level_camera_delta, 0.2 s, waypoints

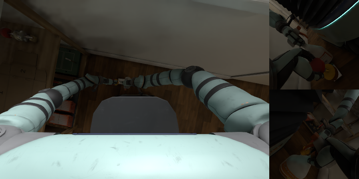R -62 793 34, -10 100 2, -99 -10 5, 16, tips 11 25 103, 16 51 104, 2 56 105. L -182 845 50, 14 99 6, -99 14 4, 44, tips 13 -11 104, 17 -68 105, 3 -67 105. Base. Head 0 62. Camera 1035, 0 100 -1, 100 0 0

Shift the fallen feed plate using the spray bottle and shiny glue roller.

R501497503501500500485t502529487i501484493m501488495 L500497504500500500485t503463488i499523495m501514496
